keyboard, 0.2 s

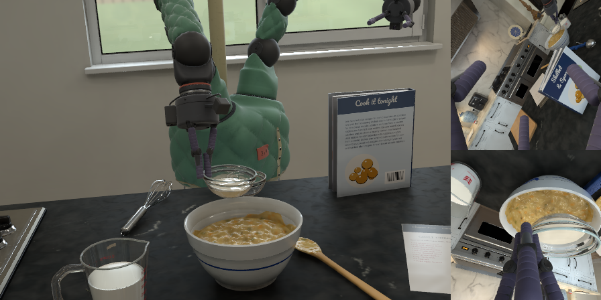R -64 356 1009, 4 91 -41, 43 36 83, 6. L 448 122 1596, -50 7 -86, -77 42 48, 102. Camera 550, -2 30 95, 100 6 0

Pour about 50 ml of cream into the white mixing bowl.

R> a8 s9 e2 x6
